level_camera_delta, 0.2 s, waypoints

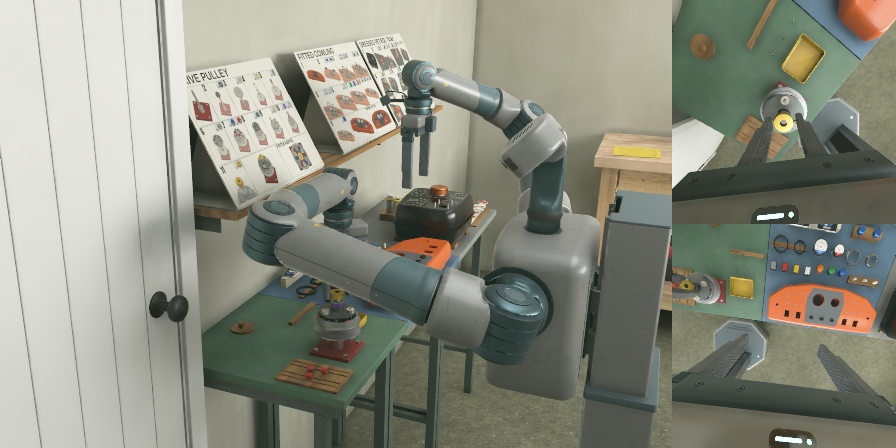R 206 478 1846, 0 100 0, 40 0 92, 128. L 7 682 1578, 0 100 0, 94 0 33, 43. Camera 1632, 0 31 95, 100 0 0

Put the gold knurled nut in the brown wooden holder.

R500500500500500500500 L500500500500476500460
